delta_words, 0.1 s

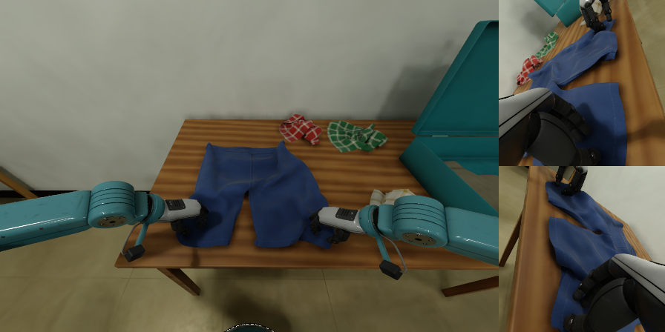R 205 482 203, 0 100 0, -76 0 65, 22, tips 15 28 125, 21 65 125, 4 65 125. L -157 479 224, 0 100 0, -82 0 -57, 22, tips 15 -28 125, 21 -65 125, 4 -65 125. Base. Head 0 46. Camera 502, 0 72 70, 100 0 0

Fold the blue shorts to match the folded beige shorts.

R down 2 open 1t500500499i500500500m500501500 L down 2t500500499i500500500m500500500 B500500500 E500499
